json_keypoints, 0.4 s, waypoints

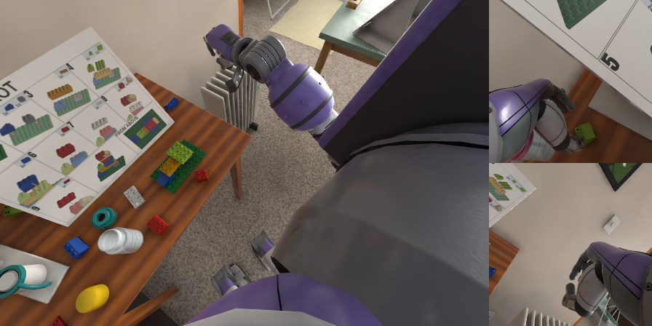R 562 -298 163, 55 -11 -83, 83 8 55, 1, tips 17 35 106, 18 59 108, 6 44 74, -10 40 66. L 611 391 62, 2 7 -100, -98 21 0, 53, tips 15 -13 124, 24 -80 126, 6 -81 125, -10 -41 66. Base. Head -40 66. Camera 121 -38 538, 31 -26 -91, -64 -77 0
{"right": {"points": [495.2, -284.4, 261.8, 552.8, -298.6, 157.0, 570.4, -297.0, 168.6], "thumb": [17.3, 35.0, 106.5], "index": [18.2, 58.8, 108.4], "middle": [6.5, 43.6, 73.9], "ring": [-9.9, 40.3, 66.2]}, "left": {"points": [608.8, 382.8, 181.6, 575.4, 398.4, 61.8, 646.4, 382.9, 62.0], "thumb": [15.1, -13.0, 124.4], "index": [23.8, -80.4, 125.6], "middle": [6.1, -81.0, 125.4], "ring": [-10.3, -40.6, 66.2]}, "base": [0.0, 0.0, 0.000], "head": [-0.696, 1.152]}

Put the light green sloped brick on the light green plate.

{"right": {"points": [495.2, -284.0, 261.7, 552.8, -298.3, 156.9, 570.4, -296.7, 168.5], "thumb": [17.3, 34.7, 106.7], "index": [18.1, 59.1, 108.4], "middle": [6.4, 44.1, 74.6], "ring": [-9.9, 40.3, 66.5]}, "left": {"points": [602.0, 390.4, 143.6, 575.4, 404.6, 24.0, 630.9, 392.9, 23.8], "thumb": [15.2, -20.6, 124.4], "index": [23.8, -70.3, 125.7], "middle": [6.0, -71.9, 125.3], "ring": [-10.3, -40.8, 65.4]}, "base": [0.2, -0.1, 0.000]}
